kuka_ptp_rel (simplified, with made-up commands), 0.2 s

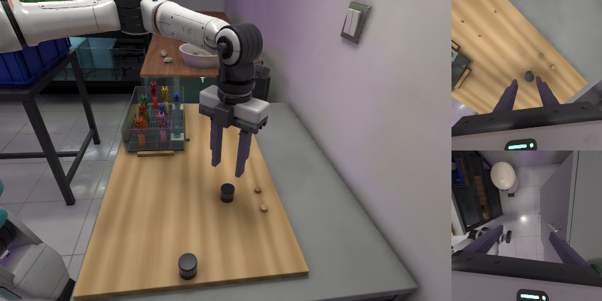R joints -32 127 30 88 121 -85 16, 460 -420 233, 0 0 -100, 0 -100 0, 128. L joints 96 41 -96 82 -85 89 -76, 534 246 114, -1 0 -100, 89 -46 -1, 51. Torso joints 351. Base. Camera 542 -206 486, -3 81 -59, 100 8 6

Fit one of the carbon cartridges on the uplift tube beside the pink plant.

R: PTP_REL {A1 -0.01, A2 -0.05, A3 -0.02, A4 -0.03, A5 -0.02, A6 0.01, A7 -0.06}
L: PTP_REL {A1 -2.37, A2 -1.57, A3 -0.68, A4 -1.14, A5 -1.37, A6 -2.42, A7 0.46}
